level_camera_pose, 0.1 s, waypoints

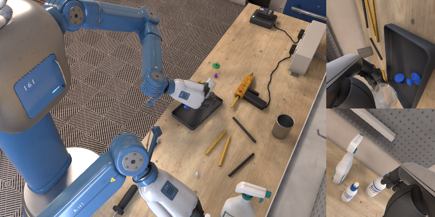R 38 898 332, 0 100 0, 85 0 -52, 136, tips 21 -15 175, 30 148 177, 6 149 178, -18 150 173, -40 147 146. L 180 1075 941, 54 46 70, -75 -11 65, 57, tips 22 -25 177, 33 -104 178, 9 -104 178, -14 -60 79, -31 -60 72. Camera 1149, 0 79 62, 100 0 0
R510724333500600500585500448136t500500500i500500500m500500500r500500500l500500500 L545769485554546570425489565057t500500500i500500500m500500500r500500500l500500500

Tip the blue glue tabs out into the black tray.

R509724333500600500585500448136 L545769485553550569424490565042t501490499i499506499m500505499l501501501
